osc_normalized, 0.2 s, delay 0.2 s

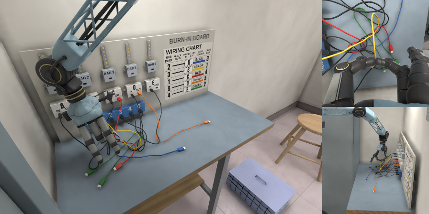R 655 484 102, -2 -24 -97, -98 -17 7, 0, tips 0 -10 159, 30 96 176, 0 7 161, -30 97 176. Camera 146 393 505, 83 -22 -51, -27 -96 -3

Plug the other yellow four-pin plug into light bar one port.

[-0.123, -0.120, -0.004, 0.015, 0.034, 0.310, 1.00, 0.000, 0.000, 0.000, 0.000, 0.000, 0.000, 0.000, 0.000, 0.000, 0.000, 0.000, 0.000]
